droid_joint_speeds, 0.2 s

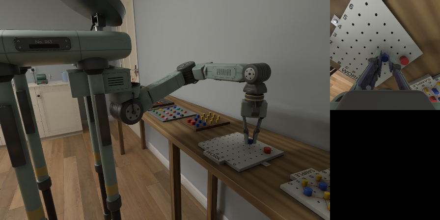R joints -13 109 85 100 70 91 48, 606 -318 57, 0 0 -100, 69 -72 -1, 16. Torso joints 582. Base. Camera 6 -788 383, 44 86 -28, 88 -46 -4

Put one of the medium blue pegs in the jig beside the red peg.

[0.00, -0.04, 0.05, 0.04, 0.05, -0.05, -0.02, 1.00, 0.000, 0.000, 0.000, 0.00]
